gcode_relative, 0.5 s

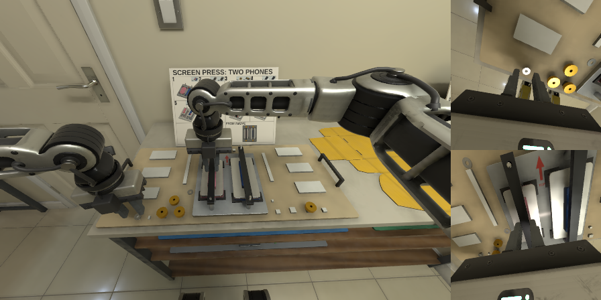R 425 29 899, 0 0 -100, 1 -100 0, 17. L 312 225 867, 0 0 -100, 18 -98 1, 28. Base. Camera 124 -3 1231, 75 -2 -66, -3 -100 0

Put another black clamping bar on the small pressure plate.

T1 G91 G1 X-0.2 Y0.0 Z-9.5 A0.0 B0.0 C0.0 S12.5
